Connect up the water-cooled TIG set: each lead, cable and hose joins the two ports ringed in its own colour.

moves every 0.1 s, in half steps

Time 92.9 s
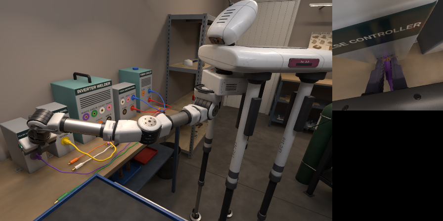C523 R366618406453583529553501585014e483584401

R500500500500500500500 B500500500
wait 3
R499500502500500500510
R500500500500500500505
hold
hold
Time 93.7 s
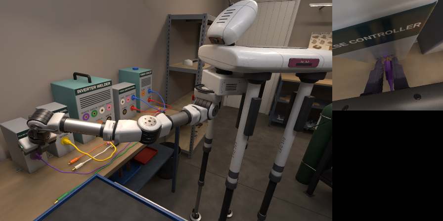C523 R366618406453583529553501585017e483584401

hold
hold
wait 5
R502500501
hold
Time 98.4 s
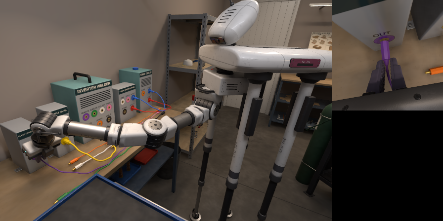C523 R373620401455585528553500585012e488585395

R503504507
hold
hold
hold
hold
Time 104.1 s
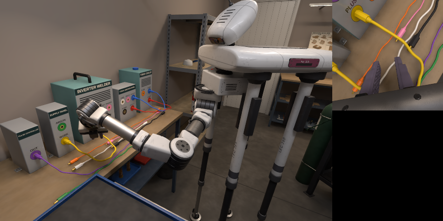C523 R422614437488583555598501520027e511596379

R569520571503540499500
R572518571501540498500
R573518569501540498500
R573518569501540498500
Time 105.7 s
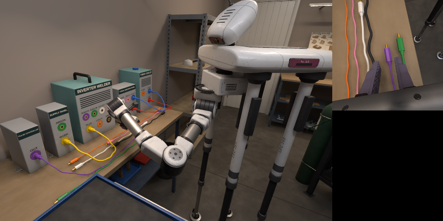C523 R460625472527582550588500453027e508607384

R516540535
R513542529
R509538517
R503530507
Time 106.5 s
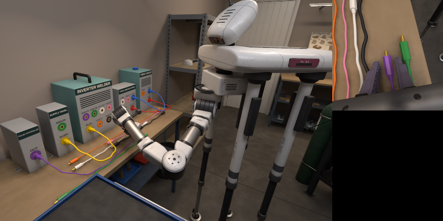C523 R463637478528582551588500452027e509613386

hold
R500500500500500500473
hold
hold
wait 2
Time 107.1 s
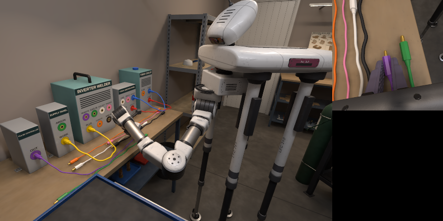C523 R463637478528582551588500452014e509613386

hold
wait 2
R501482498
R500462493500498500500
R503450472500484500500
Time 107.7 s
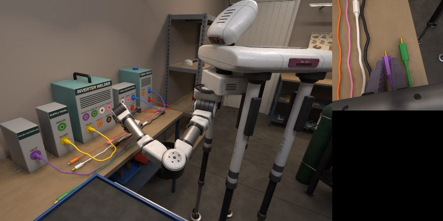C523 R463631477527582551589500454014e508611386

R506446447500472500500
R502446434500464500500
R496450432500462500500
R488452435500460500500
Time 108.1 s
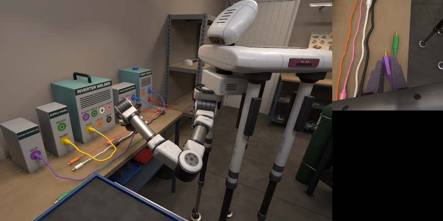C523 R462620463512582556598500479014e520607378

R481450438500460500500e544482480
R473448440500462500500
R468450444500462500500
R461454451500462500500
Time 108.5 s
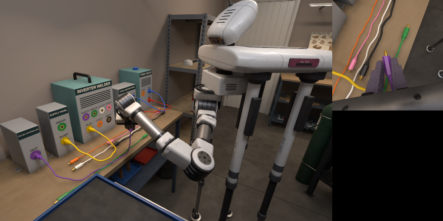C523 R457611452497582558600500505014e529602374

R455458462500460500500
R447468476500460500500
R440474488500460500500
R433482502500462500500
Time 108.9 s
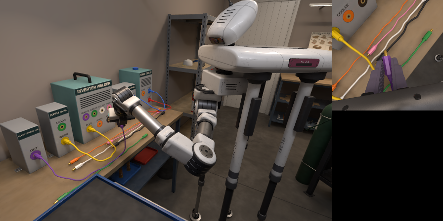C523 R445602446479582554593500537014e529595373

R427490513498462499500
R422496521498460499500
R417498525500460500500
R418500528499460502500
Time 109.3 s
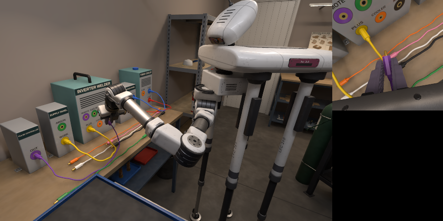C523 R428601451465582545579499562014e519588375

R418498528499460502500
R418498528499460502500
R420498525500462500500
R434500521500468500500
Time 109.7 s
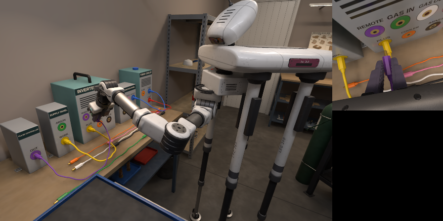C523 R411601457454582534558499581014e507580381

R450500517499476502500
R473500510499486502500
hold
hold
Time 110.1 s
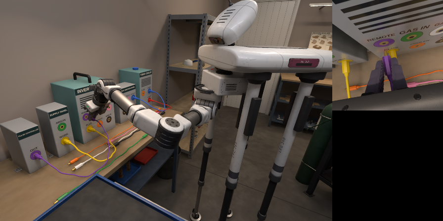C523 R406601458451582529551500586014e502577384

hold
R492500505
R485500510
R482500510
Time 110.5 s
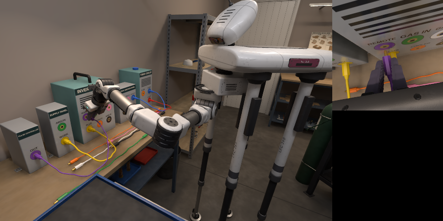C523 R404601460451582529551500586014e501577385

R485500510
R487500506
R490500506
R491500504
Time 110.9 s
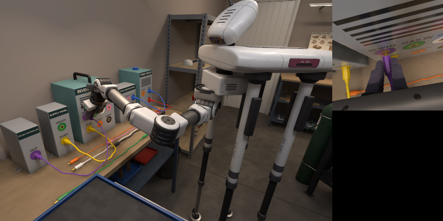C523 R402601461451582529551500586014e498576387

hold
hold
R490502506
R483502509
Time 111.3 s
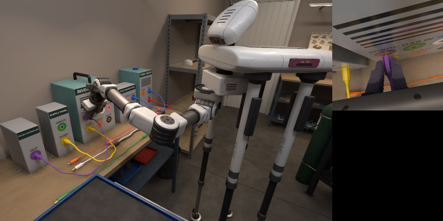C523 R401601461451582529551500586014e498576387

R479502511
R477502515
R472502516
R472502516
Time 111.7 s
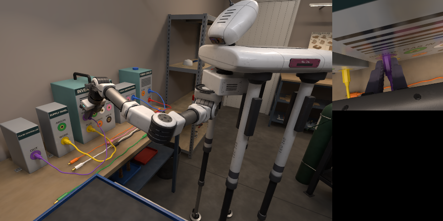C523 R400601462453584528551500586014e496575389

hold
R476500513
hold
hold
R490500506
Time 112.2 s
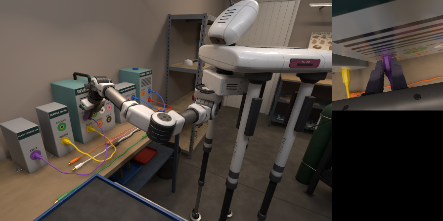C523 R400601462454584528551500586014e495575389

R501500498
R504500498
hold
hold
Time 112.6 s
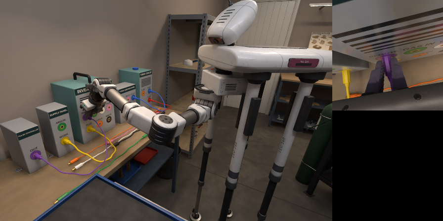C523 R400601462451582529551500586014e497576388

R500500500500500500500 B500500500
hold
hold
hold
R500500500500500500510
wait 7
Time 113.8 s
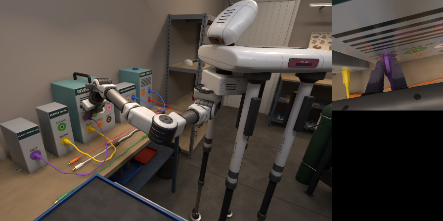C523 R400601462451582529551500586017e497576388

hold
hold
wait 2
R508484495500500500506
R514466492501498498500
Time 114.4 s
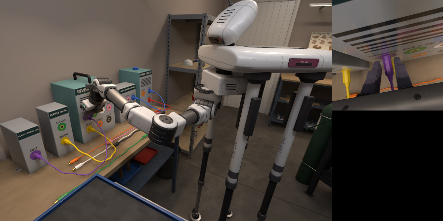C523 R401600462451582529551500586024e497575388

R522450490500490500500
R528444491500478500500
R530448497500470500500
R529460498500466500500
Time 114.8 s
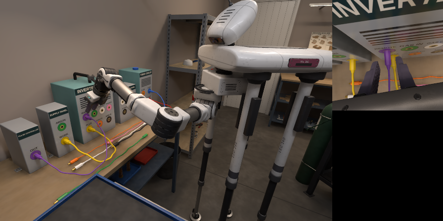C523 R405590460448582524541500591030e500567386

R529480498500464500500
R531496500498462499500
R530508501498462499500
R530516501500464500500
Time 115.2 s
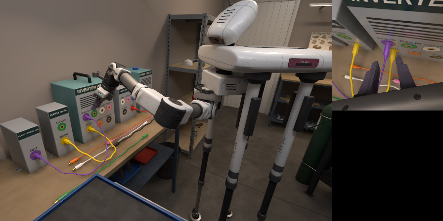C523 R412587460443582507512500599030e503559387

R532526501500464500500
R533532499501464498500
R532536501501464498500
R532538501498462499500
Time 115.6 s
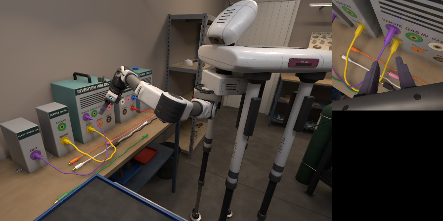C523 R418592460443582494489499599030e503555389

R532540501498462499500
R532540501500464500500e481496517
R531540500500464500500e475504518
R531542500498462499500e472504520
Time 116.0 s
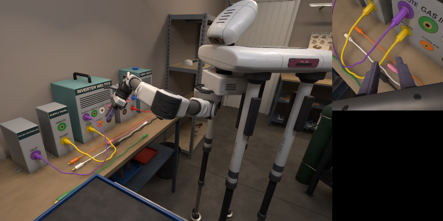C523 R426601460447582477459499591030e498554392

R531542500498462499500e471500525
R530542501500462500500e472500523
R528542500500464500500
R528544500501464498500
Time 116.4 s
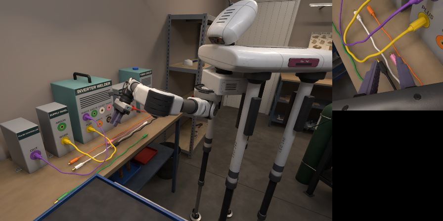C523 R432611460456582463436500577030e492554397

R528544500499462497500
R526542499498462499500
R523538500500468500500e480502523
R521532501500474500500e488480523
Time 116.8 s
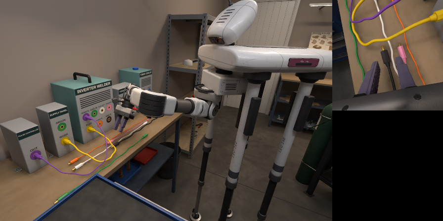C523 R438620460467582453418500557030e487557402

R512518500500484500500
hold
R500500500
hold
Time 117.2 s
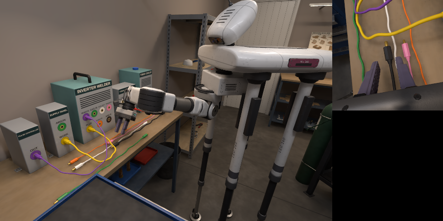C523 R439622460471582451414500551030e486554404

R498502499
R495512488
R489524475
R485536466
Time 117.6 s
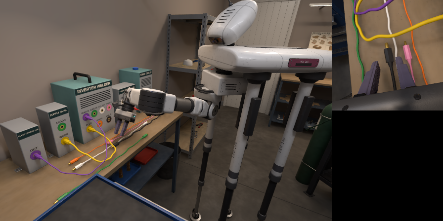C523 R438625457471582451414500551030e486556403

R485546463
R489544475
R495536488
R500522500
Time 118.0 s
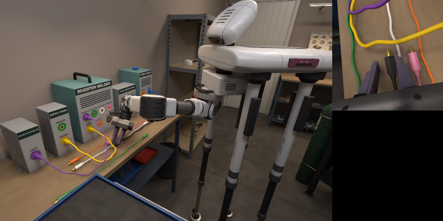C523 R436633452471582451414500551030e487560400

R502508501
R507500497
R511500493
R509504493
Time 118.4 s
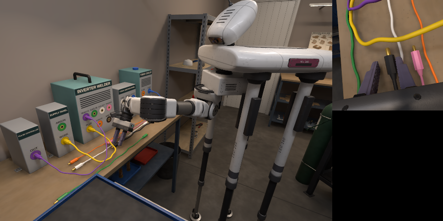C523 R437635451471582451414500551030e488560399

R505510496
R503508499
hold
hold
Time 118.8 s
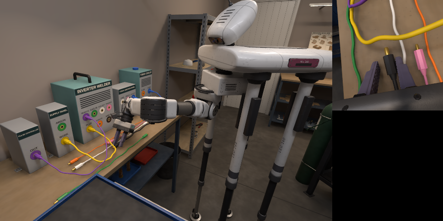C523 R438636451471582451414500551030e488561399

hold
R500500500500500500470
hold
hold
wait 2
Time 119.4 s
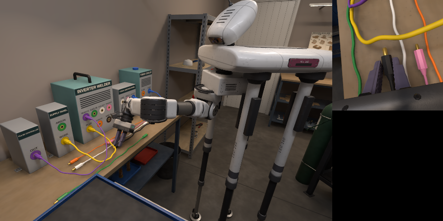C523 R438636451471582451414500551020e488561399

hold
hold
hold
R507486509
R510468518
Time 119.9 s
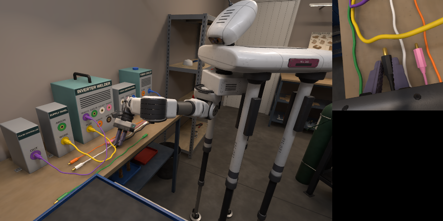C523 R439634452471582451414500551018e488560399

R507442523
R501420522
R486406515500498500500
R469398509500494500500
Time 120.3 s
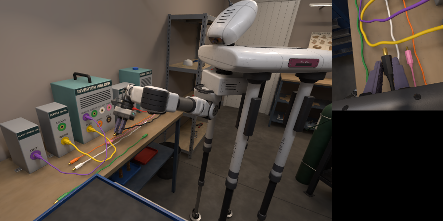C523 R437616456471582451414500550018e489553402

R461396507
R462402505500496500500
R477438503
hold
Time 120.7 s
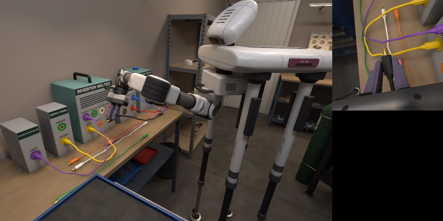C523 R431600457473582450412500548018e490545406

hold
hold
R500500500
hold
R495490501
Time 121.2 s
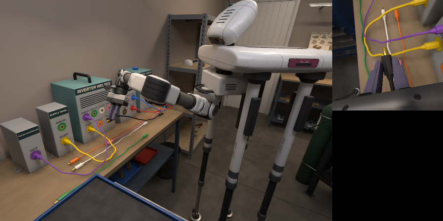C523 R431600457472582450412500548018e490545406

R490474501500498500500
R482450503
R471422506500496500500
R464404506500494500500
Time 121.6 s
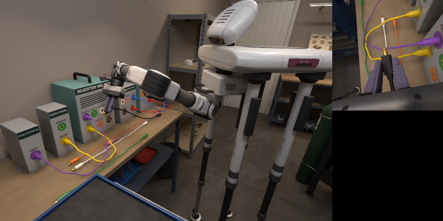C523 R426587458474582449411500546018e490541409

R462398505
R466406506
R473420507500502500500
R487452506500512500500
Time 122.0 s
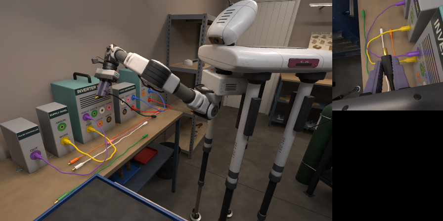C523 R420568459474582450411500546018e489533416

R506492506500526500500
R520520505499536502500
R526534506500538500500e521522449
R528538507501538498500
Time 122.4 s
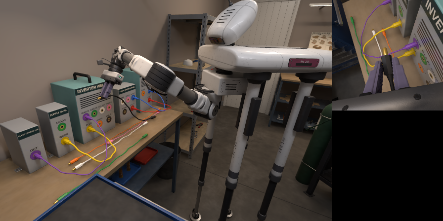C523 R424573461462582458426500567018e493535409

R526540506503538499500
R529540506503538499500
R529540506501538498500
R528538507500538500500
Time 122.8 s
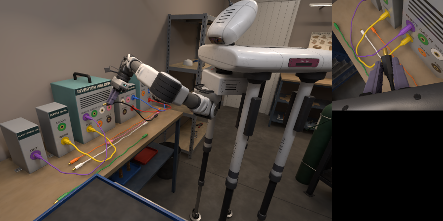C523 R430581462452582470448500585018e498541399

R528538507500538500500
R528538507501538498500
R528540507501538498500
R528540507503538499500
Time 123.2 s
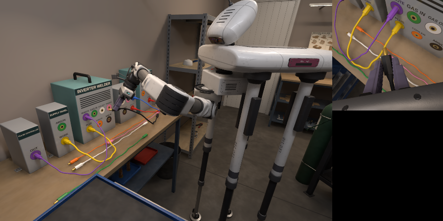C523 R436590464445582485474500597018e504549390

R530540508503538499500
R528542512500538500500
R526544518500538500500
R513548529501538498500
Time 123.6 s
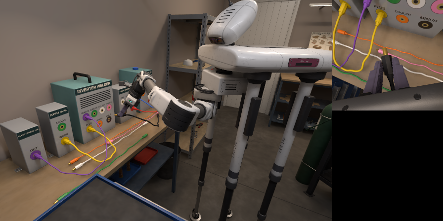C523 R442599467443582501502500600018e510559383

R492552544501538498500
R471556557501538498500
R458554563500538500500
R453552563500540500500
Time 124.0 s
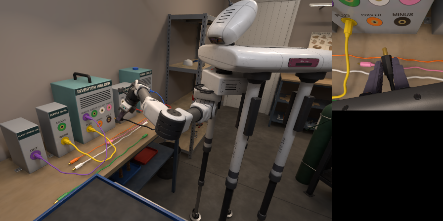C523 R435611479447583517530500595018e503568384

R451550564500540500500
R455544557502534501500
R466534542502524501500
R479520524500514500500
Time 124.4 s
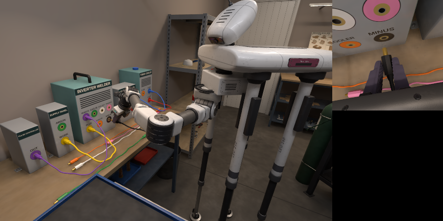C523 R428619489452583528550500587018e494576390

R492508509500506500500
R498500503500502500500
hold
hold
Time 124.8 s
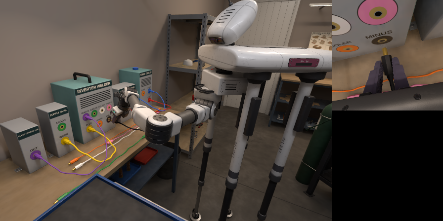C523 R426620490453583529552500585018e493577391

R491498504
R483496509
R482496510
R486498508
